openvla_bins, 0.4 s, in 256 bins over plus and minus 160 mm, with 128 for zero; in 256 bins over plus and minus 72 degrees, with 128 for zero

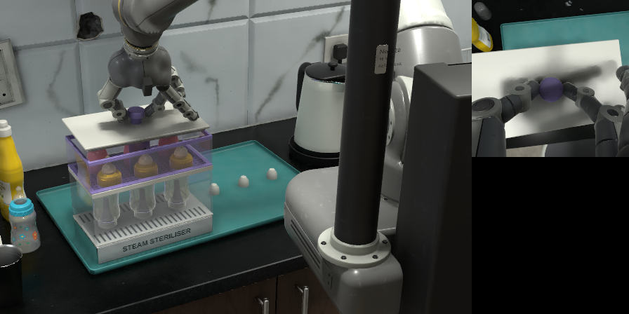R -191 -90 1510, -15 57 81, 94 -16 29, 28, tips 0 -26 176, 30 96 176, 0 25 179, -30 106 172. Base. Camera 874, 1 -90 -44

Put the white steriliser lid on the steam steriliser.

132 137 131 128 128 127 23 128 128 128 128 128 128 128 128 128 128 128 128 128 128 128
